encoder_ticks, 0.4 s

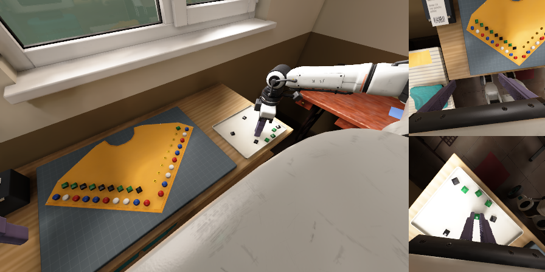R joints 55 89 -73 100 -94 72 -24, 356 -513 818, 0 0 -100, -58 81 0, 15. L joints 104 59 -81 126 -71 102 -110, 340 230 1040, 0 0 -100, 0 -100 0, 128. Torso joints 358. Base. Camera 132 -47 1323, 52 -39 -76, -60 -80 0
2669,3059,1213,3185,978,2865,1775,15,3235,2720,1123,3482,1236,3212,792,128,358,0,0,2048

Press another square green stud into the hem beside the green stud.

2679,3067,1226,3195,984,2887,1776,0,3235,2720,1123,3483,1236,3212,792,128,358,0,0,2048
